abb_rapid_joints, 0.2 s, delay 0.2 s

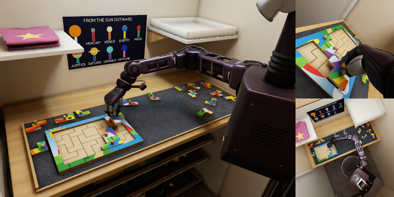R joints 85 40 -95 85 105 -48 -31, 548 -82 74, 0 0 -100, 37 93 0, 6, tips 12 30 105, 20 48 106, 5 49 105, -9 34 52, -18 34 47. Torso joints 629. Base. Camera 132 523 572, 36 -79 -49, -89 -45 7
MoveAbsJ [85.0,40.2,-95.5,85.4,105.2,-47.7,-30.7], vmax, fine, tool0;
g_MoveTo 5.9;
Set_thumb [12.1,30.0,104.7];
Set_index [19.9,47.8,105.6];
Set_middle [4.7,49.1,105.1];
Set_ring [-8.7,34.1,52.3];
Set_little [-17.8,33.7,47.4];
Set_torso [628.8];
Set_base [0.0,0.0,0.0];

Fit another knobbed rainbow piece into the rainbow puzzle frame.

MoveAbsJ [82.3,28.4,-93.2,71.9,106.0,-48.9,-34.7], vmax, fine, tool0;
g_MoveTo 0.0;
Set_thumb [12.5,33.4,103.8];
Set_index [19.3,45.2,104.8];
Set_middle [4.7,48.2,104.6];
Set_ring [-8.8,34.1,51.9];
Set_little [-17.4,33.7,47.5];
Set_base [0.1,0.2,0.0];
